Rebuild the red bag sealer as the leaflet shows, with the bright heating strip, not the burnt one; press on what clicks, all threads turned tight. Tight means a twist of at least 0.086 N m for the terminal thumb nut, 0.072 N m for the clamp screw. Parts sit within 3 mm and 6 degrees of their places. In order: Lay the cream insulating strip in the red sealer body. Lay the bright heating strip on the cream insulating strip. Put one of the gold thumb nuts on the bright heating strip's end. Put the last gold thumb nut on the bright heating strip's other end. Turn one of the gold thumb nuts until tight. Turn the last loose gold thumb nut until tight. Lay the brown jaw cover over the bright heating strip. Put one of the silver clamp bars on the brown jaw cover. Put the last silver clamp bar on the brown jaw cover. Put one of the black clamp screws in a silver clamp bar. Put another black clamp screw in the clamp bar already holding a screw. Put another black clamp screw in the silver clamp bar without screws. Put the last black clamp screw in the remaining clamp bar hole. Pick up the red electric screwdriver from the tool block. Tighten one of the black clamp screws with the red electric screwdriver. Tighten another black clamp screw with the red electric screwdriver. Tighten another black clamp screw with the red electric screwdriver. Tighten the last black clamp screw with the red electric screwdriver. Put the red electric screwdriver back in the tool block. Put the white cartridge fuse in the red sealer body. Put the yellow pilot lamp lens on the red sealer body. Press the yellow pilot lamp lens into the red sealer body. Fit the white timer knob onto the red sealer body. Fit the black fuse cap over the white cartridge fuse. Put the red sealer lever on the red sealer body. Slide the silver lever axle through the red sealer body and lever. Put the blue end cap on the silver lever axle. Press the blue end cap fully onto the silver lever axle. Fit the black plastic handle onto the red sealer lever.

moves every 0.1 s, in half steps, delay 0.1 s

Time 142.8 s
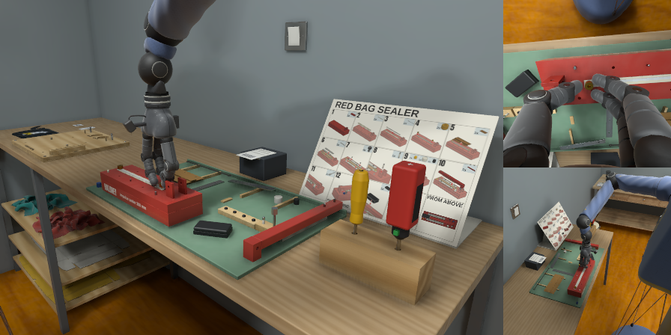C517 R444571476499600500427500569015t500481677i515518678m485518678e498443393

R497498503502406499500e501476513
R500496504502404499500
R497496503500402500500
R497498503500402500500e500474515
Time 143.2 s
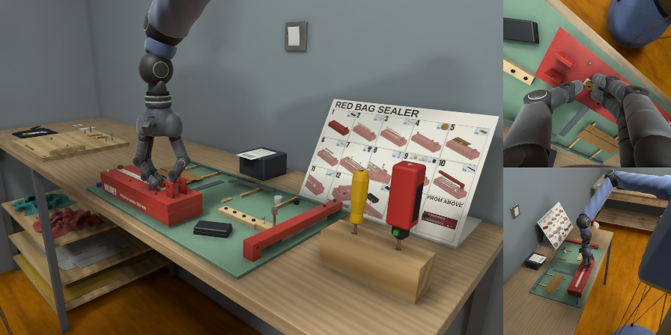C517 R444571476499600500400499503014t500481676i515518678m485518678e498437397

R497498503500402500500
R497498503501402502500e498474516
R496496502501402502500
R495496502500402500500e500472515
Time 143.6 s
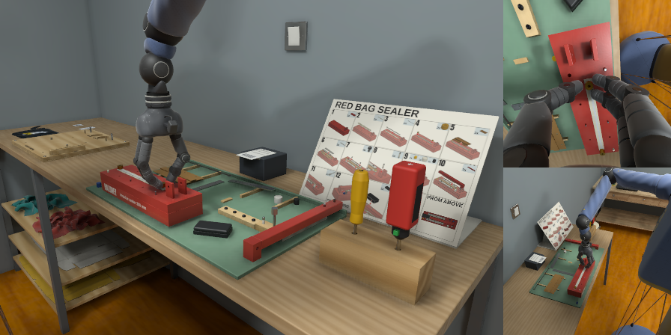C517 R444571477499600499424499435014t500481676i515518678m485518678e497431401

R495496502502400499500e497470519
R495498502501400502500
R496498500501402502500e496474515
R496498500502402499500
